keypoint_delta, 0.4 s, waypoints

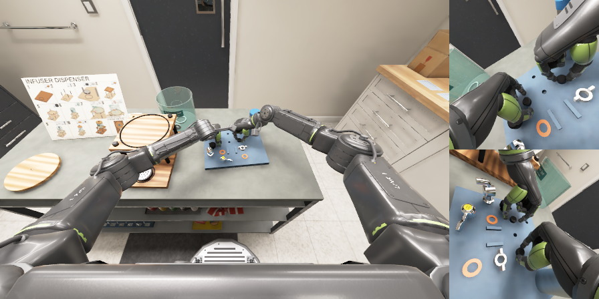R 72 563 516, -4 100 3, -87 -5 48, 9, tips 15 28 125, 16 59 126, 7 45 62, -11 43 56, -22 42 51. L -26 570 506, 18 98 4, 1 4 -100, 21, tips 15 -22 124, 15 -71 125, 6 -43 74, -10 -40 66, -21 -39 60. Base. Head 0 52. Camera 602, 0 78 62, 100 0 0

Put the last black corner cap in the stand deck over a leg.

R499501501494499503510500494t501513497i502488496m500500500r500500500l501499501 L502502500497500508497501490t500495500i500509500m500500500r500500500l500500500 B500500500 E500500
